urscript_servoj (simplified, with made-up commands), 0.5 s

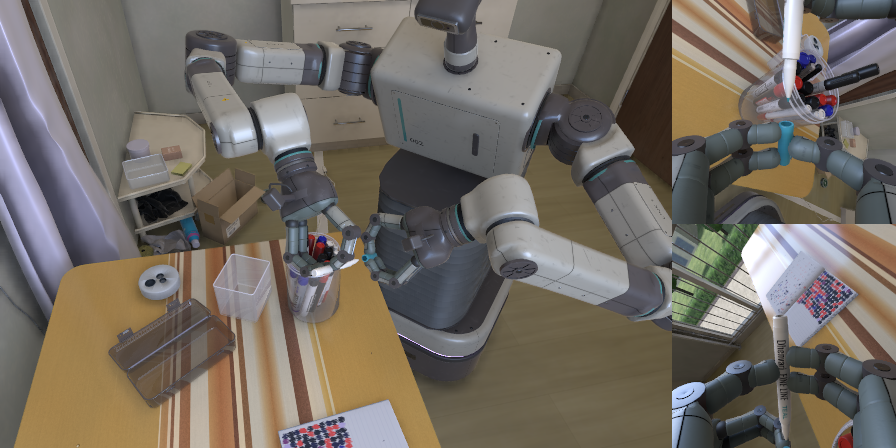R joints 132 37 -93 92 -75 43 -44, 725 40 916, 41 67 -62, 28 -74 -61, 4, tips 0 -12 129, 12 9 130, -12 9 130. L joints 84 48 -44 112 -88 66 -56, 621 43 859, 27 -74 -62, -41 -67 62, 4, tips 0 12 128, 12 -10 130, -12 -10 130. Torso joints 35. Camera 1119 280 1412, -64 -39 -66, -54 84 3
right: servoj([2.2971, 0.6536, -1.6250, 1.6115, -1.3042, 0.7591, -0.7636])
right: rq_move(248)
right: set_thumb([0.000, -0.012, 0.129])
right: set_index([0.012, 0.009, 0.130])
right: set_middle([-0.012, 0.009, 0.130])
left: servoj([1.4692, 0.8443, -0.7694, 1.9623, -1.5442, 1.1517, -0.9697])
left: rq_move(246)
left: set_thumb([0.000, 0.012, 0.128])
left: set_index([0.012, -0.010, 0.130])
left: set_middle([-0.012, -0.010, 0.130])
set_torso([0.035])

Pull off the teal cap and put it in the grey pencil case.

right: servoj([2.3380, 0.7462, -1.5781, 1.6276, -1.2561, 0.8353, -0.8466])
right: rq_move(255)
right: set_thumb([0.000, 0.001, 0.122])
right: set_index([0.012, -0.002, 0.123])
right: set_middle([-0.012, -0.002, 0.123])
left: servoj([1.4219, 0.8803, -0.7451, 1.8391, -1.4776, 1.1726, -1.3005])
left: rq_move(255)
left: set_thumb([0.000, -0.001, 0.120])
left: set_index([0.012, 0.001, 0.124])
left: set_middle([-0.012, 0.001, 0.124])
